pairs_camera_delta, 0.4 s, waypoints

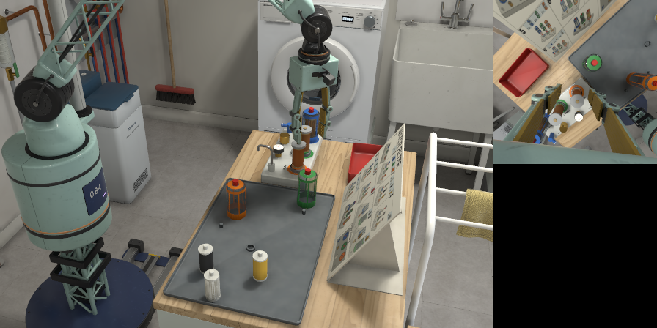R 196 -99 1647, 2 84 55, -92 23 -32, 73. Base. Camera 1035, -2 -83 -55

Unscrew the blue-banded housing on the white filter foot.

position x=+11 y=-58 z=+68 rotation rx=+1.2 ry=+26.6 rz=+17.3 | base forward=+0 left=+0 turn_left=+0.0
